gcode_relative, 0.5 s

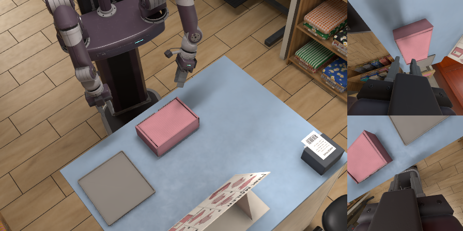R 411 -181 185, 18 11 -98, -13 -98 -13, 30. L 411 143 186, 23 -44 -87, 94 -13 31, 31. Base. Camera 1441 -240 1584, -53 17 -83, 41 91 -7

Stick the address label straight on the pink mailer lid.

T1 G91 G1 X-0.1 Y1.4 Z0.3 A-0.1 B0.0 C0.0 S29.6
T2 G91 G1 X-0.1 Y1.4 Z-0.1
M100 (base) -17.9 104.9 -15.4
